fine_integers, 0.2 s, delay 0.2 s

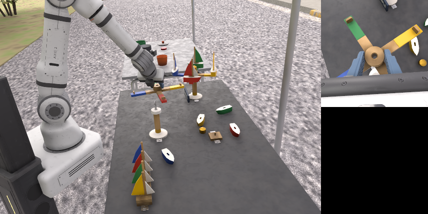R 490 -170 238, 62 19 -76, 29 -96 0, 40. Base. Camera -477 -873 737, 72 52 -46, 55 -83 -9
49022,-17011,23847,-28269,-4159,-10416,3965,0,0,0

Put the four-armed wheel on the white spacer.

47219,-18706,23445,-28383,-3908,-10412,2975,8,0,0
